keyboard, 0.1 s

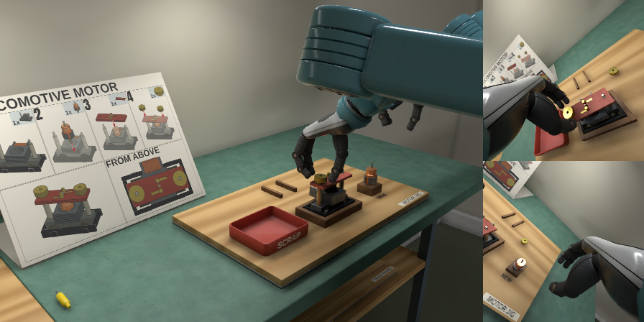R 357 301 1033, 0 100 0, -69 0 72, 41, tips 15 19 124, 24 75 125, 7 75 125. L 159 356 860, 0 100 0, 82 0 -57, 34, tips 15 -22 124, 24 -71 125, 6 -71 125. Base. Camera 472, 0 36 93, 100 -1 0

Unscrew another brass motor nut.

R> x1 L> d1 e11
